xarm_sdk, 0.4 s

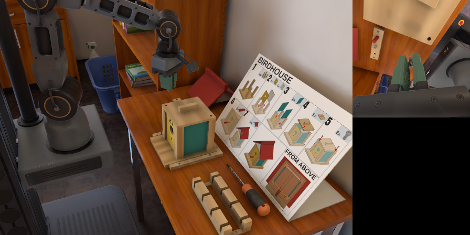R 397 -101 195, 0 1 -100, -84 -54 -1, 9. Base. Camera 82 -907 678, 32 75 -58, 92 -39 0
arm.set_servo_cartesian([397.1, -100.9, 195.2, -179.6, 0.4, -57.5])
arm.set_gripper_position(85)
base.move(0.0, 0.0, 0.0)

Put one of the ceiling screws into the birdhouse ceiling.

arm.set_servo_cartesian([374.8, -135.0, 180.3, -179.9, 0.3, -43.1])
arm.set_gripper_position(1)
